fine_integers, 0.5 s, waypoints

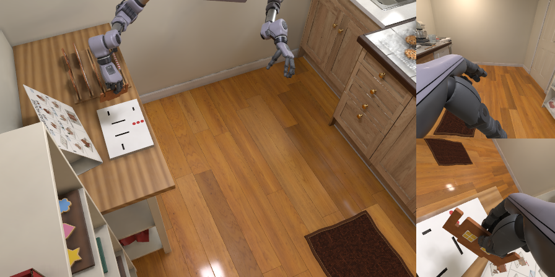R 490 -464 222, 9 -21 -97, 62 78 -11, 2, tips 15 41 122, 21 58 125, 5 57 124, -12 43 55, -28 40 51. L 297 301 244, 63 -29 -72, -63 -74 -25, 96, tips 15 12 123, 26 -105 124, 5 -106 125, -16 -106 122, -40 -102 103. Base. Camera 1584 131 1425, -58 -8 -81, -12 99 -1
48951,-46374,22230,9691,28156,-2516,163,1525,4120,12243,2145,5822,12458,500,5744,12437,-1183,4338,5536,-2778,4034,5111,29730,30058,24398,26647,-11357,11629,9600,1504,1199,12309,2592,-10543,12443,500,-10620,12530,-1612,-10639,12166,-3973,-10205,10317,0,0,0

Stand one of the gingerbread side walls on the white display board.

52754,-47956,23801,14126,26980,2265,0,1715,5718,11545,2054,4926,12163,500,4901,12049,-1172,4342,5529,-2759,4044,5112,29732,30044,24404,26654,-11353,11628,9600,1500,1195,12310,2592,-10540,12445,500,-10616,12531,-1612,-10640,12166,-3972,-10203,10318,1,-24,-1
